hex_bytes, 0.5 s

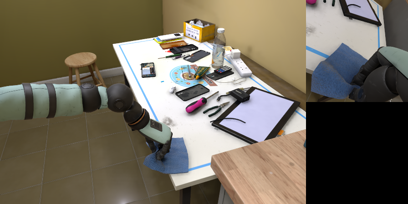R -18 557 536, -11 99 -1, 99 11 5, 0, tips 14 39 125, 21 50 125, 5 48 126, -11 47 122, -28 48 110. Camera 586, -3 57 82, 100 6 0

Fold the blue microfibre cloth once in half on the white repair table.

7E79436F3B1E7EF7B3FFF800800800800800800800800800800800800800800800
